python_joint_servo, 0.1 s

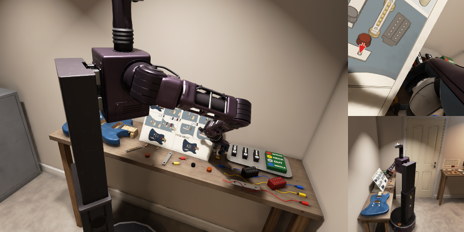R joints 75 22 -125 87 25 -51 107, 523 -65 41, 0 0 -100, 100 1 0, 28, tips 13 19 104, 20 60 105, 5 60 105, -8 34 56, -18 33 50. Torso joints 837. Base. Camera -152 -654 657, 48 76 -44, 86 -51 7
arm.servo_j([1.303, 0.390, -2.181, 1.521, 0.436, -0.883, 1.872])
arm.gripper.move(0.028)
arm.move_thumb(0.013, 0.019, 0.104)
arm.move_index(0.020, 0.060, 0.105)
arm.move_middle(0.005, 0.060, 0.105)
arm.move_ring(-0.008, 0.034, 0.056)
arm.move_little(-0.018, 0.033, 0.050)
torso.move(0.837)
base.move(0.000, 0.000, 0.000)

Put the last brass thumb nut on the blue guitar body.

arm.servo_j([1.258, 0.377, -2.175, 1.460, 0.407, -0.854, 1.876])
arm.move_little(-0.017, 0.033, 0.050)
